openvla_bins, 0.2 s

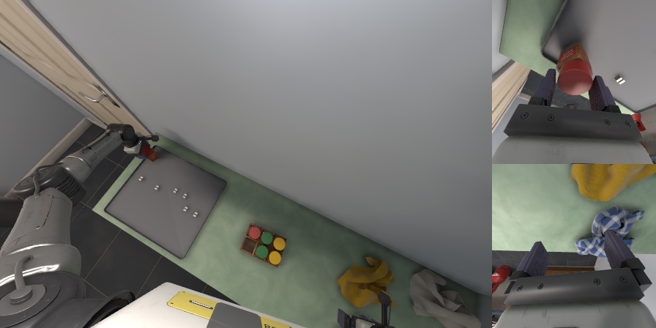R 358 508 570, 0 36 93, 97 24 -9, 94. L -507 -65 885, 0 36 93, -1 93 -36, 57. Base. Head 15 69. Camera 885, 0 -36 -93

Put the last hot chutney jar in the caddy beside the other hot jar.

128 128 128 128 128 128 255 128 128 127 128 123 114 47 128 128 128 128 128
